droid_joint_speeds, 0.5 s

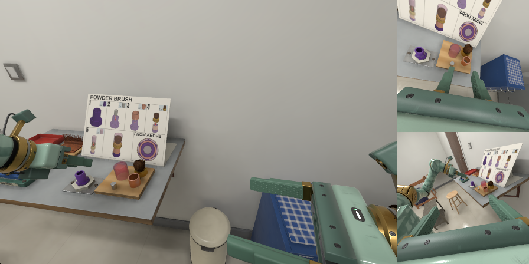R joints 55 32 -33 144 -122 69 -4, 342 13 1141, 12 97 -21, 98 -15 -14, 110. L joints -22 62 59 136 -136 96 5, 410 446 1055, 72 -3 -69, 14 -97 19, 39. Torso joints 279. Base. Camera 176 30 1341, 83 29 -48, 33 -94 0

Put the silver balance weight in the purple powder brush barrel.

[0.00, 0.00, 0.00, 0.00, 0.00, 0.00, 0.00, 0.00, 0.08, -0.14, -0.65, -0.35, -0.06, -0.84, -0.38, 0.65, 0.000, 0.000, 0.000, 0.000]
